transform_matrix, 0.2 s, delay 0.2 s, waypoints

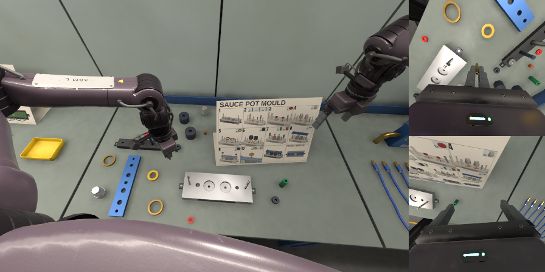R 599 -330 1133, 0 0 -100, 48 -88 0, 110. L 411 216 1025, 0 0 -100, 70 71 0, 7. Base. Camera 128 16 1583, 57 13 -81, 21 -98 0
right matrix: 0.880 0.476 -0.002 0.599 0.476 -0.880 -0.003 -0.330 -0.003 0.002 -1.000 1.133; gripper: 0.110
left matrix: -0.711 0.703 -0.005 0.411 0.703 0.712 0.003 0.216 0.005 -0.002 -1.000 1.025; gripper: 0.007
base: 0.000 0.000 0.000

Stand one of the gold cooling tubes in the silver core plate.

right matrix: 0.885 0.465 0.006 0.599 0.465 -0.885 -0.002 -0.330 0.004 0.004 -1.000 1.133
left matrix: -0.687 0.727 -0.006 0.391 0.727 0.687 0.003 0.120 0.006 -0.002 -1.000 1.005; gripper: 0.000
